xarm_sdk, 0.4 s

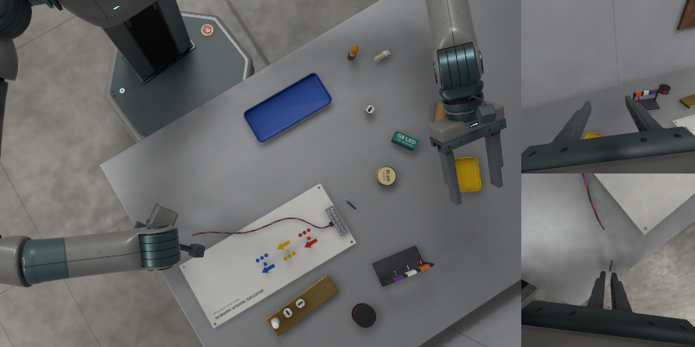R 491 -312 832, -30 -16 -94, 49 -87 0, 13. L 852 292 1004, 83 -22 -52, -26 -97 0, 80. Base. Camera 653 -109 1892, -10 8 -99, 61 80 0
right.set_servo_cartesian([490.7, -311.6, 831.5, -180.0, 19.8, 29.1])
right.set_gripper_position(86)
left.set_servo_cartesian([852.1, 292.4, 1003.6, -179.5, -58.9, -15.4])
left.set_gripper_position(533)
base.move(0.0, 0.0, 0.0)

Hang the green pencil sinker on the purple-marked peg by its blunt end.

right.set_servo_cartesian([491.6, -312.0, 828.3, -180.0, 19.8, 29.3])
left.set_servo_cartesian([852.1, 292.5, 1003.4, -179.5, -58.9, -15.3])
base.move(0.1, 0.1, 0.0)
